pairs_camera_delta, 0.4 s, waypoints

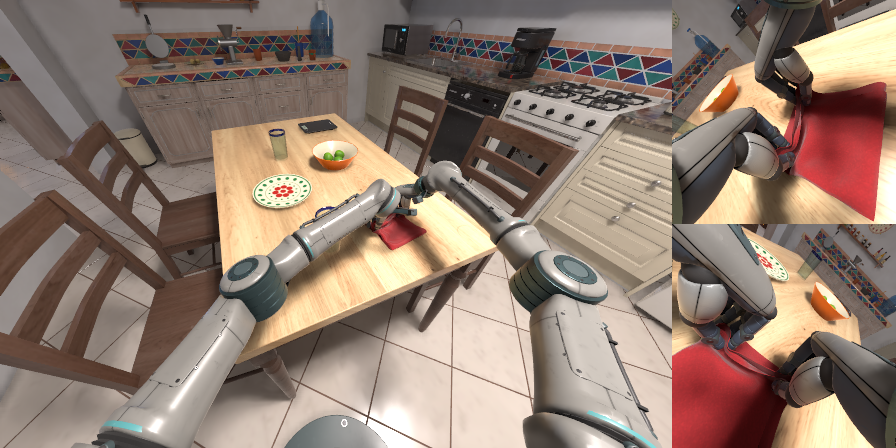R 214 -41 792, -2 72 69, -62 -55 56, 0, tips 16 40 123, 21 53 120, 4 50 124, -13 48 120, -28 50 106. L 137 6 750, 1 72 69, -12 69 -72, 0, tips 18 -45 122, 22 -59 122, 4 -51 124, -13 -47 120, -27 -50 106. Camera 544, 0 -73 -69

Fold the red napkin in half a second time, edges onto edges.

R: position x=-3 y=-6 z=+5 rotation rx=+2.3 ry=-1.0 rz=+1.1 grip=+10 thumb thumb_x=-1 thumb_y=-8 thumb_z=-1 index index_x=+0 index_y=+10 index_z=+2 middle middle_x=+0 middle_y=+13 middle_z=-1 ring ring_x=+0 ring_y=+14 ring_z=+0 little little_x=+0 little_y=+12 little_z=+1 | L: position x=+0 y=-6 z=+7 rotation rx=+1.5 ry=+0.1 rz=-0.1 grip=+13 thumb thumb_x=-3 thumb_y=+14 thumb_z=+1 index index_x=-1 index_y=-3 index_z=+0 middle middle_x=+0 middle_y=-14 middle_z=-1 ring ring_x=-1 ring_y=-15 ring_z=+1 little little_x=-2 little_y=-14 little_z=+2
